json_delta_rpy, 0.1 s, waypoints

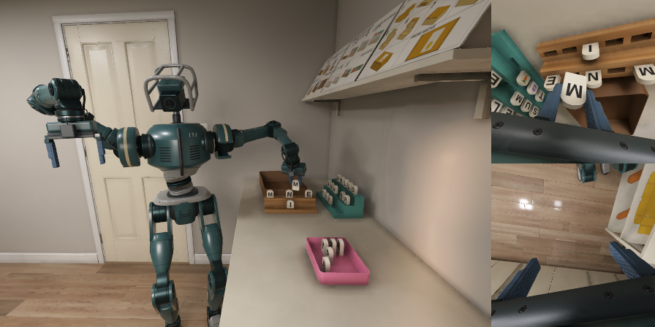R 373 -303 1187, 0 0 -100, 0 100 0, 110. L 205 552 968, -31 34 -89, -74 -67 0, 35. Base. Camera 1163 -30 1315, -93 30 -21, 32 95 -2

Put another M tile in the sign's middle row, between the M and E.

{"right": {"position": {"x": -0.2, "y": 0.0, "z": 0.4}}, "left": {"position": {"x": 3.1, "y": 104.4, "z": 0.0}, "rotation": {"roll": 0.4, "pitch": -0.1, "yaw": -25.9}, "grip": 0.23}, "base": {"forward": 0.2, "left": -0.1, "turn_left": -0.1}}
